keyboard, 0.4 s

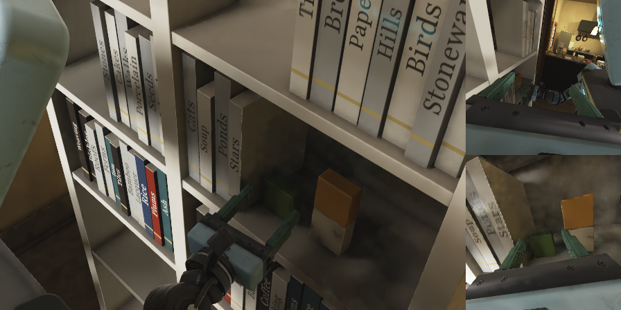R 59 623 565, 60 -8 79, 80 0 -60, 72. L -264 331 625, 84 12 -53, -54 7 -84, 110. Camera 693, 1 68 74, 100 -1 0

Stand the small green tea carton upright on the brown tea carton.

R> d6 f24 w23 k6 q1 j5
